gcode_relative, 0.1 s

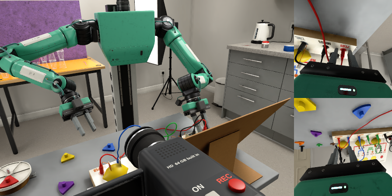R 649 -295 126, 73 31 -61, -39 92 0, 32. L 683 169 48, 56 9 -82, -18 98 -2, 32. Camera 1319 -283 507, -88 28 -38, 32 95 -3

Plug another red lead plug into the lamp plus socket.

T1 G91 G1 X0.0 Y-0.1 Z0.0
T2 G91 G1 X-2.4 Y-0.3 Z3.6
